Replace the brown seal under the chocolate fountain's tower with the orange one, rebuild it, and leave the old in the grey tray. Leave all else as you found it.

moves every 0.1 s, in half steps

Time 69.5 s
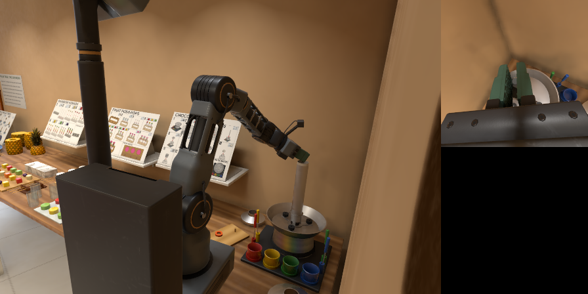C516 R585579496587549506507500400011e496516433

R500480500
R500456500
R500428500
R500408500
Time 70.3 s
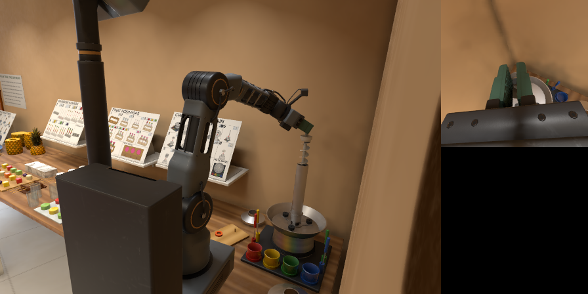C516 R585549496587549506507499400011e491514426

R500392500
R500394500
R500394500
R500396500501500498500
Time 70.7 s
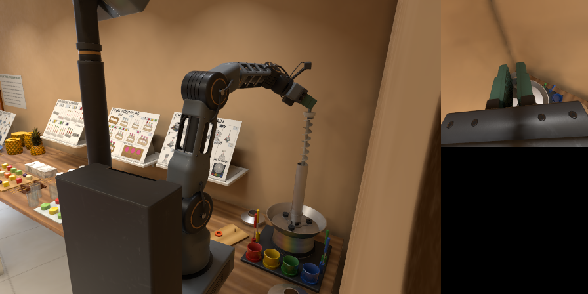C516 R585529496587549506507500400011e491514427

R501406498
R501426496501502498500
R500458487500506500500
R498488474500512500500
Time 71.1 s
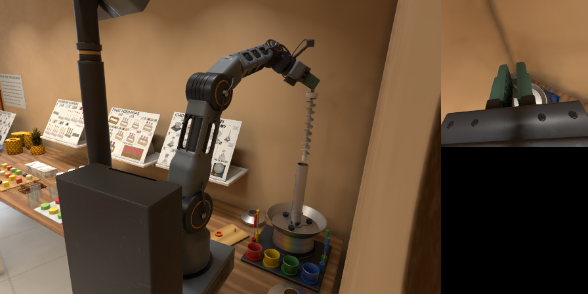C516 R585510495587549504505500400011e493515429

R500516451498522499500
R502540433497530501500
R507568424501540503500
R512590422504546501500
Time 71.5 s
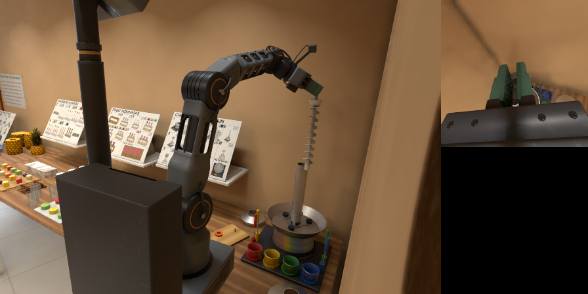C516 R586518482586549486484500401011e491513425

R507598418502548501500
R498596415500546500500
R487592409499546502500
R481588407499546502500
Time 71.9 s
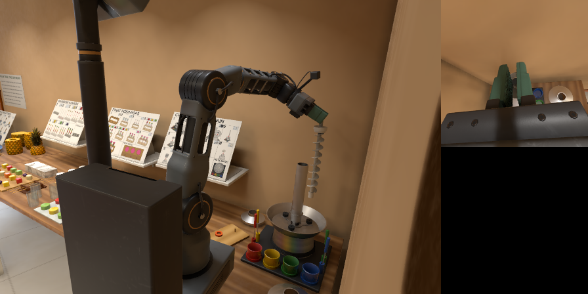C516 R586538464577549459452501412011e490513422

R474586409499544502500
R466586408500544500500
R460584408500542500500
R456582408499542502500
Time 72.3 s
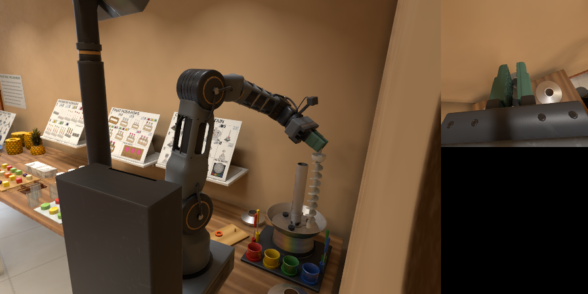C516 R579557444560549437428501431011e489512420

R452580412499540502500
R447580414499538502500
R447578420500538500500
R450576430500536500500
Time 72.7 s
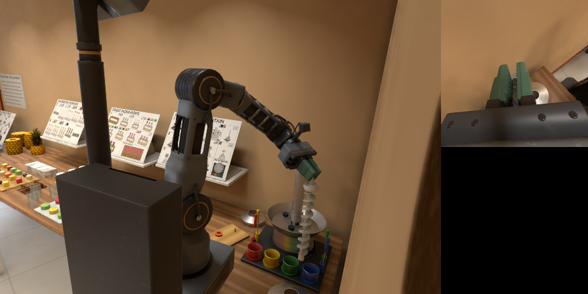C516 R569573426541549423411501454011e488512418

R464574452499526502500
R478572473499516502500
R491562490
R497550497
